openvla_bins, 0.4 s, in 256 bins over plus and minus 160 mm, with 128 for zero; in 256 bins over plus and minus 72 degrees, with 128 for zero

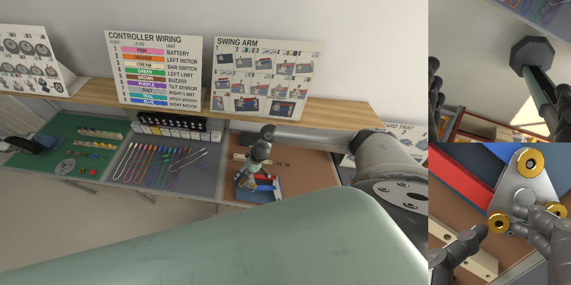R 199 161 791, 1 56 83, -78 52 -35, 26, tips 0 -22 144, 23 21 146, 0 21 146, -23 96 134. L -486 22 269, 0 56 83, 97 -19 13, 126, tips 0 76 145, 23 -74 147, 0 -74 147, -23 -74 147. Base. Head -13 56. Camera 1638, 0 -56 -83

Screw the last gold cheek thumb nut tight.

127 129 128 128 119 115 54 128 128 128 128 128 128 128 128 128 128 130 127 128 128 128 128 128 128 255 128 128 128 128 128 128 128 128 128 128 128 128 128 128 128 128 128
